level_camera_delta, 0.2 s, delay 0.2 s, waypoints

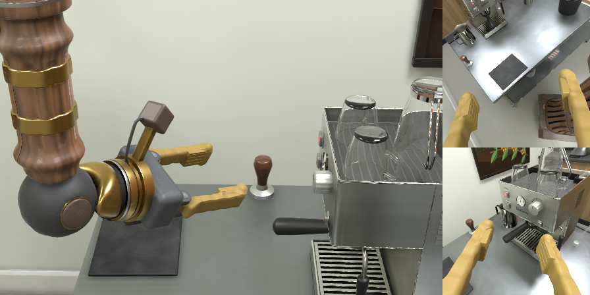R -7 397 618, 71 29 65, 56 32 -76, 56. L -420 240 965, 61 68 -41, -53 -4 -85, 100. Camera 706, 0 50 86, 100 0 0

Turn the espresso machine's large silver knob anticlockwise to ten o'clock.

R531544556518549487500 L500500500
